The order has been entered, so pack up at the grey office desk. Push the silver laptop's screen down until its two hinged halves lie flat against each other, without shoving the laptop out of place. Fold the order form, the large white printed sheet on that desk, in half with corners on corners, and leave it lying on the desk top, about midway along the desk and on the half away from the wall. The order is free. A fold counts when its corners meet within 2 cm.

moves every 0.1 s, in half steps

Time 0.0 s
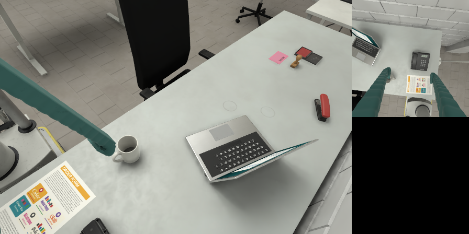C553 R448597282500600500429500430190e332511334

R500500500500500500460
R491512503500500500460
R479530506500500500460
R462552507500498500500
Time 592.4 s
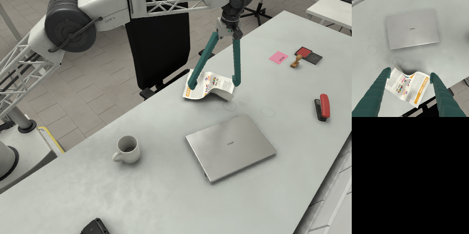C553 R551667428501600500401501486190e428578392

R471440491
R481468494499500503500
hold
hold
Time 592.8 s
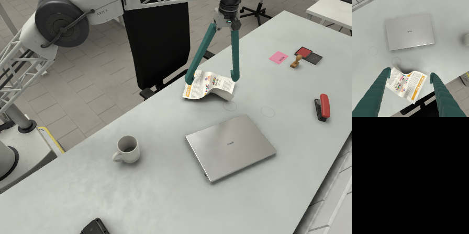C553 R548661427500600500401500486190e425573391

hold
hold
hold
R500500506508502499483
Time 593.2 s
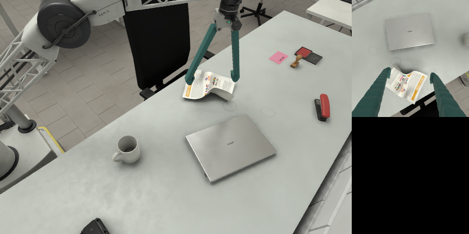C553 R548661427500600500401500486190e426574391

R500502513516506498500
R502502518525510499500
R503506526532512499500
R505506526535512498500
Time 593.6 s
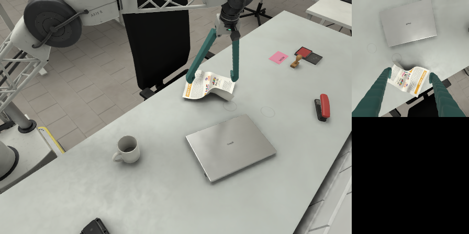C553 R548663432501599517400502493179e423569385

R504500528537512497500
R504502528539514496500
R504504528539514496500
R505502526539514496500
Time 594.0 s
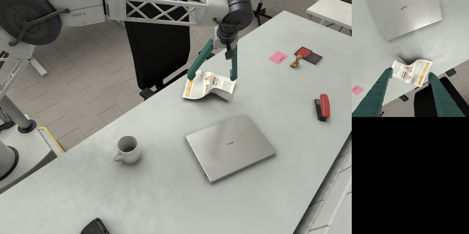C553 R549663438505591541400504503173e418560374

R504504528537514497500
R505504526537514497500
R504502528537512497500
R505504526537512497500
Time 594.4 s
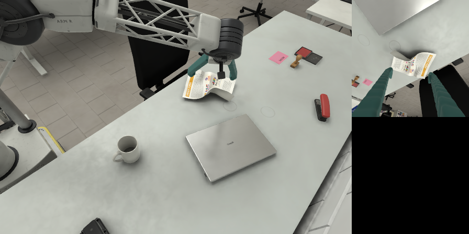C553 R551664444511578562401504514173e414555366

R504508528537512497500
R505510526537512497500
R505514526537510497500
R504520524539508496500
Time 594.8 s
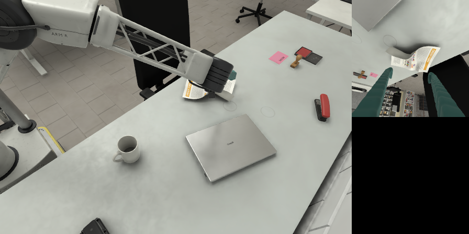C553 R551667449517562576402502521173e413554360

R504526522538508494500
R504532522536504493500
R503538520534502494500
R505540509528500494500
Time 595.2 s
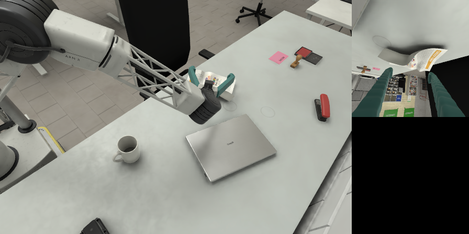C553 R552674454523538589403500525173e420561357

R503534501521500494500
R499528496
R495530493506498500500
R496526489
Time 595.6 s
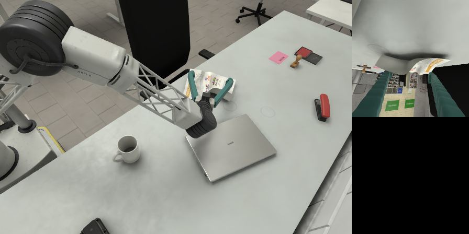C553 R552681453524531592403500525173e426568354

R498530488
R495528487500500500500
R495528487
R497526486
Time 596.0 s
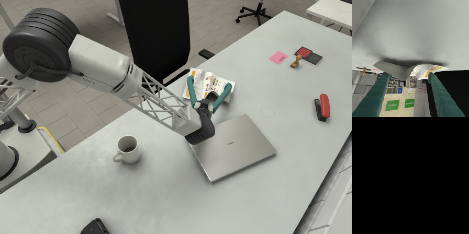C553 R552686450524530592403500525173e429571353

R498522488
R497514492
hold
hold
hold
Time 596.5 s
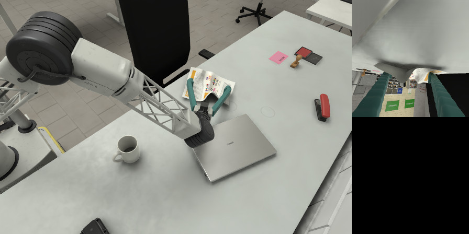C553 R551689449523531592403500525173e430572352

hold
R500500500
R500502500
hold
R497500499
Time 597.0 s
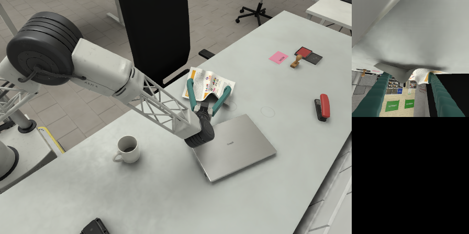C553 R551689449523531592403500525173e430572352

R497500499
R500502500
hold
R499500498500500500493
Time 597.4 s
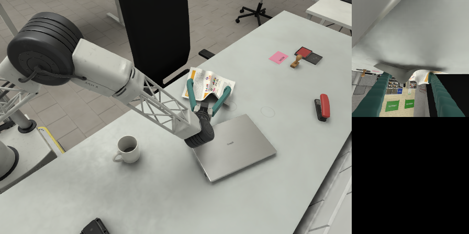C553 R551690449523531592403500525173e430573352

hold
R499500498
R500502500
hold
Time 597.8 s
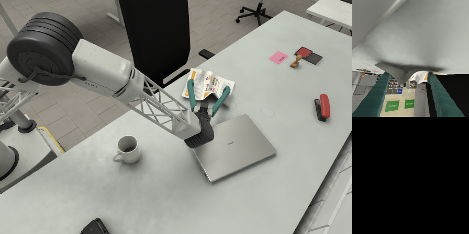C553 R551690449523531592403500525166e430573352

hold
R500500500
R500502500
hold
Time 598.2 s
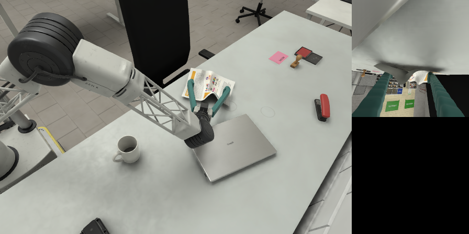C553 R551690449523531592403500525166e430573352

hold
R498502501
hold
hold
R500502500
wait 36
R500502500500500500494
R499502498
R499500496500500500490
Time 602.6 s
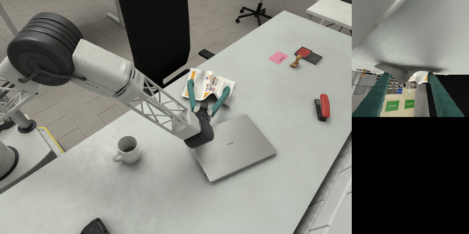C553 R551690449524531592403500525166e430573352

R499502498500500500490
R499502498500500500490
hold
R500502500500500500497
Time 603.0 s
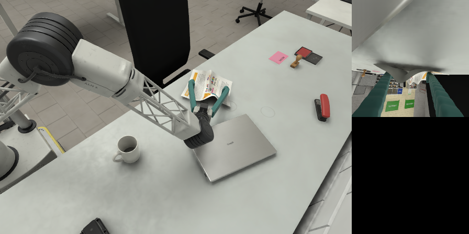C553 R551690448524531592403500525155e430573351

hold
R498502501500500500494
R497502499
R499502498500500500492
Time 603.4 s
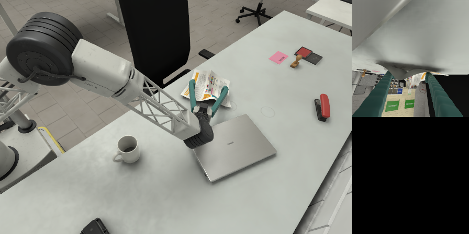C553 R551690448524531592403500525147e430572351

hold
hold
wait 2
R499502498
hold
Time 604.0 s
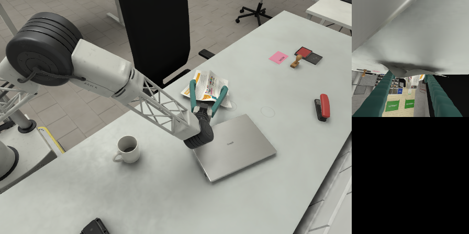C553 R551690448524531592403500525140e430572351

hold
hold
hold
hold
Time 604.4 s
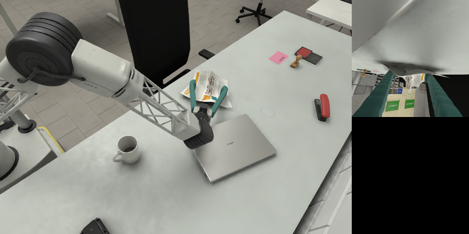C553 R551690448524531592403500525140e430572351

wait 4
R500502500500500500492
hold
R499502498500500500490
hold
R499502498500500500490
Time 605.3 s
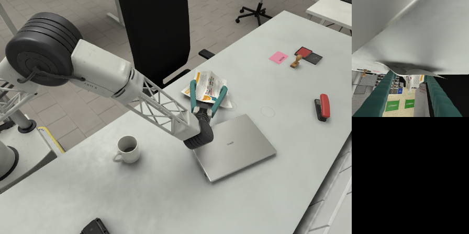C553 R551690448524531592403500525135e430572351

R500502500500500500492
hold
hold
R498502501500500500492
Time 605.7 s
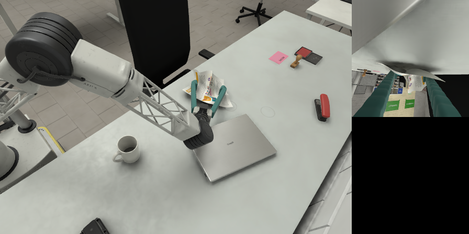C553 R551690447524531592403500525124e430572351

R497502499
R499502498500500500490
hold
R500502500500498500496
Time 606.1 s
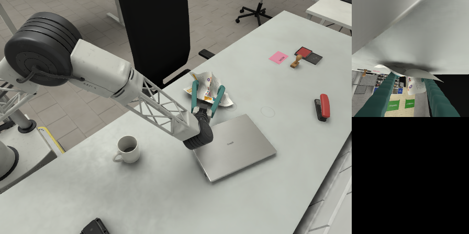C553 R551690447524531592403500525110e430572351

hold
R500502500500500500492
hold
R499502498
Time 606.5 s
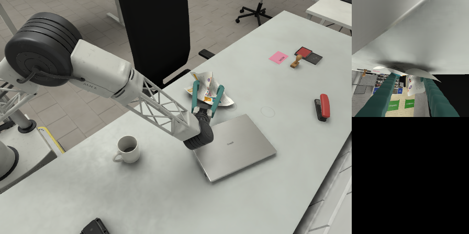C553 R551690447524531592403500525100e430572351

hold
R500502500500500500497
R498502501500500500490
R498502501500500500505
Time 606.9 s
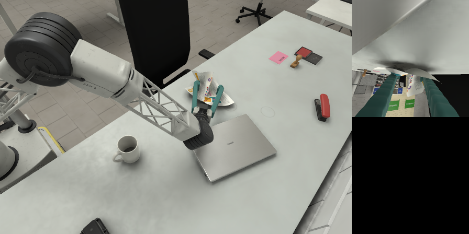C553 R551690447524531592403500525093e430572351

R500502500500500500507
hold
hold
hold
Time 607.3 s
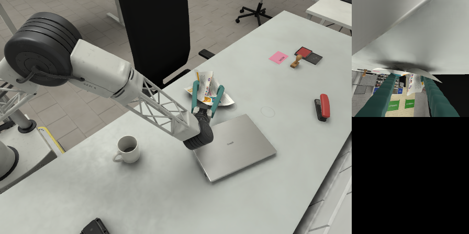C553 R551690447524531592403500525102e430572351

hold
hold
hold
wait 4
R499502503500500500492
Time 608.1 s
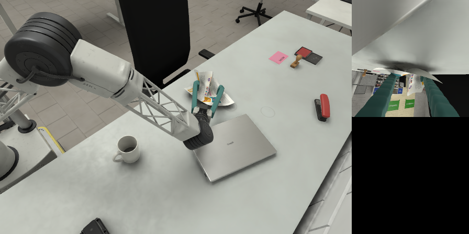C553 R551690447524531592403500525100e430572351

R498502501
R499502498500500500490
hold
R500502500500498500490
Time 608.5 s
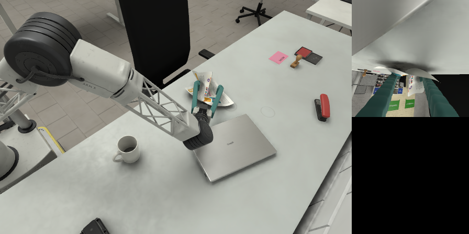C553 R551690447524531592403500525091e430572351

hold
R500502500500500500497
hold
R498502501500500500494
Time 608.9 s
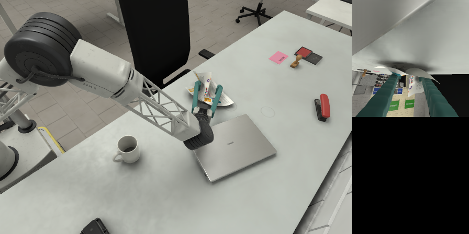C553 R551690447524531592403500525084e430572351

hold
R500502500500500500492
hold
hold
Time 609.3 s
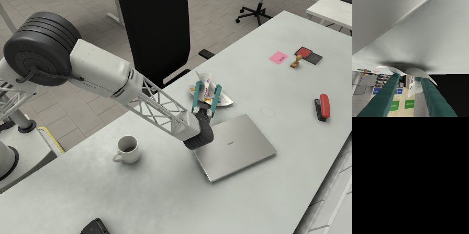C553 R551690447524531592403500525072e430572351

hold
R500502500500500500492
hold
R499502498
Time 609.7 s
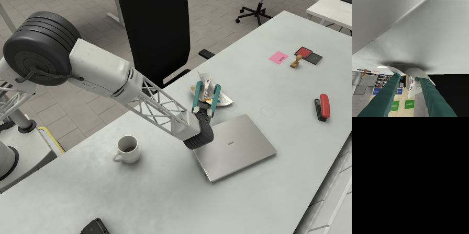C553 R551690447524531592403500525065e429572351

hold
R500502500
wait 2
R500498500502500499540
R500494500502500499540
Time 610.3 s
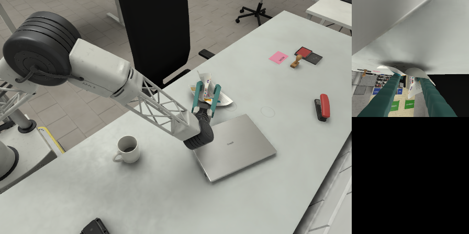C553 R551690446524531592403500525065e429572351

R498490501500500500540
R498488501500500500540
R500486500500500500540
R500484500500500500540
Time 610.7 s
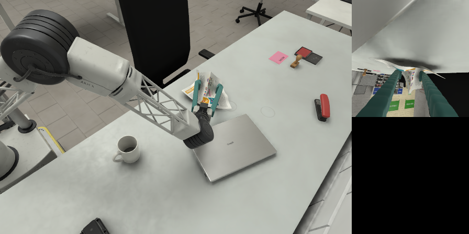C553 R551688447524531592403500525085e429571351

R500480500500500500540
R500482500500500500540
R500482500500500500540
R499480498502500499540
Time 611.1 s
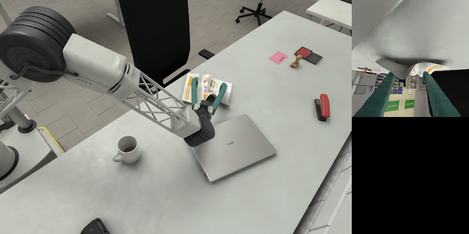C553 R551684447524531592403500525126e427569351

R499478496502500499540
R498474494500500500540
R496452489500500500540
R495432481498500501537
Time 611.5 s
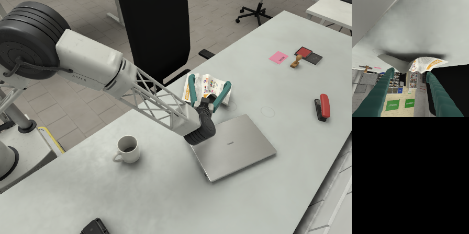C553 R551678445524531592403500525162e424566350

R493430475487498505500
R493442475473498508500
R496460476465500509500
R496476478460500508500
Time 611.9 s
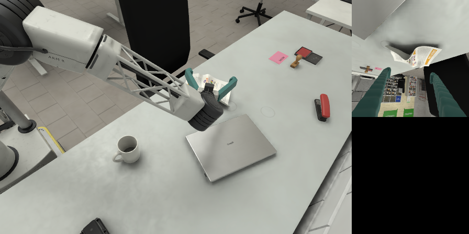C553 R549666440521545587403499524190e414555351

R498488482458500509500
R498490484458500509500
R498492482460502508500
R498494484460502508500
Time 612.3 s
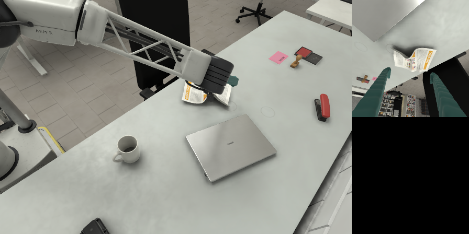C553 R549664437517568571403499524190e409550357

R498494484458500509500
R499494485459500511500
R498494484459500511500
R496494484460500508500
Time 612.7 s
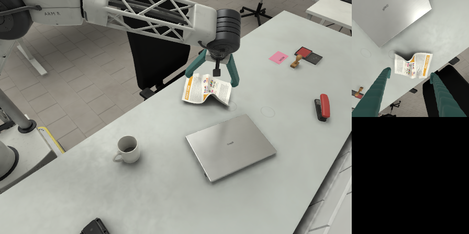C553 R548662433512586549403499524190e410552366

R496496484460500508500
R496498484458500509500
R496498484459500511500
R497496486461500510500
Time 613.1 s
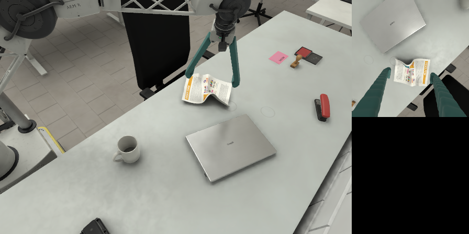C553 R548661430506597524403500525190e416559378

R497496486465500509500
R494498489469500509500
R495500493477498508500
R497502497487498505500
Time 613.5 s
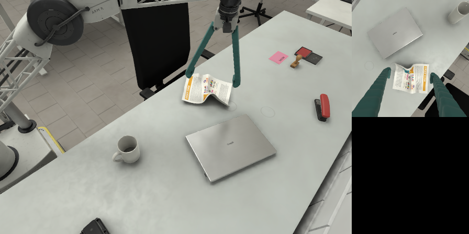C553 R548660427501600503403500525190e424571389

R496502499
R496502499
hold
hold
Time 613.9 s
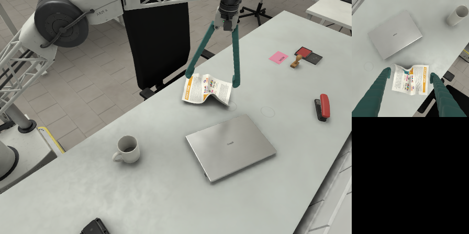C553 R548661427500600501403500525190e425573391

hold
R498502501500498500460
R498504501500498500460
R499506503500496500460
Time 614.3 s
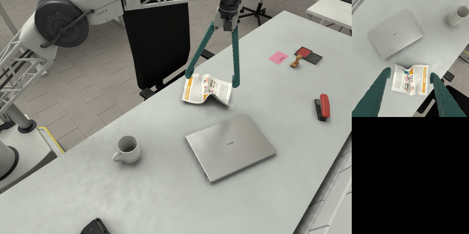C553 R548661427500600501403500524190e425573391

R499506503500496500460
R498506501500496500460
R498506501500496500460
R498506501500496500460
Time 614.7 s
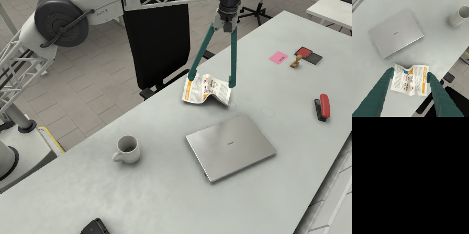C553 R547663427500600501402500521155e425573391

R498506501500496500460
R500504500500496500460
R501504502500496500460
R499506503500496500460
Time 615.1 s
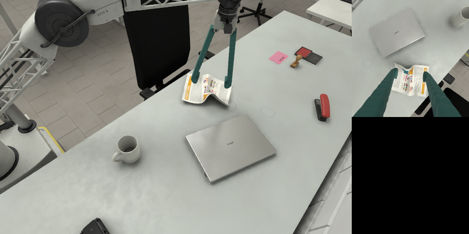C553 R547664428500600501402500518119e425573391

R498506501500496500460
R498506501500496500460
R498506501500496500460
R499506503500496500460
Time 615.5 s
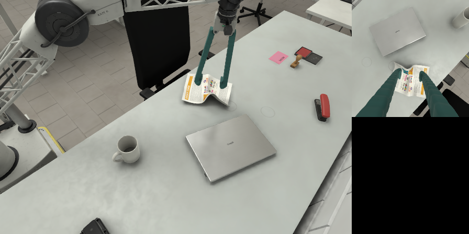C553 R547665428500600500401500515083e425573391

R500506500500498500460
R500508500500498500463
R498506501500496500500
R498510501
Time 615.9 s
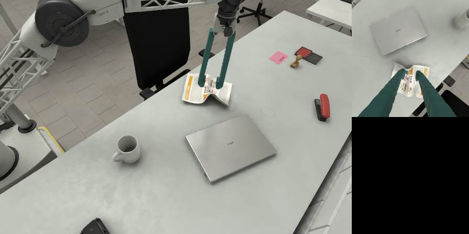C553 R547667428500600500401500513047e425573392

R498516501
R500518500
R500516500
R500518500
